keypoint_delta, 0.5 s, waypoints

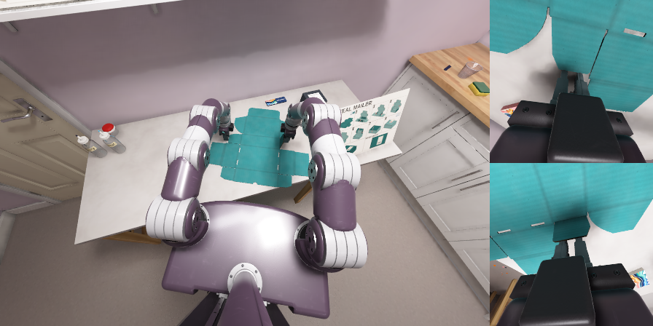R 228 778 560, 2 100 7, 14 -7 99, 16. L -108 831 610, -1 100 0, -14 0 -99, 16. Base. Camera 844, 0 89 47, 100 0 0

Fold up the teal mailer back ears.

R442538516497499486496503487 L501502499502501505501501496 B500500499
